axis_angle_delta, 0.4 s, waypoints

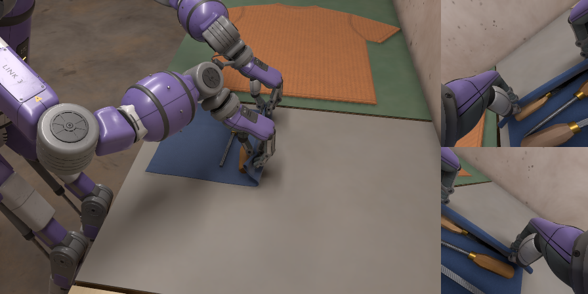R 602 -67 867, 9 0 -100, 100 0 9, 0, tips 15 36 124, 21 48 125, 3 45 123, -12 46 122. L 603 123 867, 9 0 -100, -100 0 -9, 0, tips 16 -38 125, 22 -50 126, 5 -46 125, -12 -47 122. Base. Camera 652 -844 1508, -13 77 -62, 98 18 1

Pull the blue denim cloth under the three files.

right position: -2.6 0.0 -0.1; rotation: 0.03 -1.00 0.01 1.3; thumb: 0.6 3.4 -1.7; index: -0.3 -2.2 -1.2; middle: 0.2 -0.7 -0.3
left position: -2.6 0.0 -0.1; rotation: -0.01 -1.00 0.00 1.4; thumb: 0.4 -3.9 -2.1; index: -0.4 2.3 -1.2; middle: 0.0 1.0 -0.6; ring: 0.0 -0.1 0.0
